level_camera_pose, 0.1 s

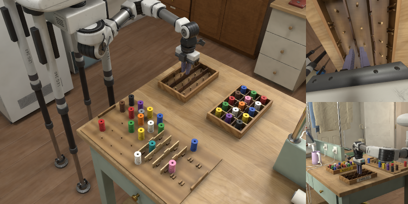R 168 913 1197, 0 100 0, 73 0 -69, 16. Base. Camera 1874, 1 69 73, 100 -1 0
R542728549500600500573500431016 B500500500

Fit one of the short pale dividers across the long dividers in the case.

R541719545500600500573500431016
